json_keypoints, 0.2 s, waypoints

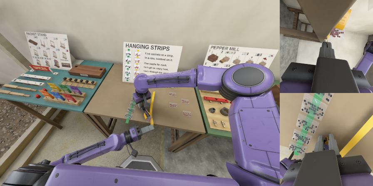R 460 17 787, 0 0 -100, 50 -86 0, 17. L 324 -48 763, 42 -91 0, 0 0 100, 2. Base. Camera 127 5 1306, 64 4 -76, 7 -100 0
{"right": {"points": [460.0, 17.0, 906.6, 450.7, 32.6, 786.6, 469.1, 0.9, 786.6]}, "left": {"points": [273.5, 60.5, 762.5, 324.1, -48.3, 773.7, 324.1, -48.4, 752.2]}, "base": [0.0, 0.0, 0.000]}

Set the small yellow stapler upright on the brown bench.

{"right": {"points": [462.4, 19.7, 907.9, 454.9, 32.5, 787.8, 470.7, 5.3, 788.0]}, "left": {"points": [272.8, 60.1, 763.3, 322.4, -49.2, 773.3, 322.4, -49.2, 753.3]}, "base": [0.0, 0.0, -0.001]}
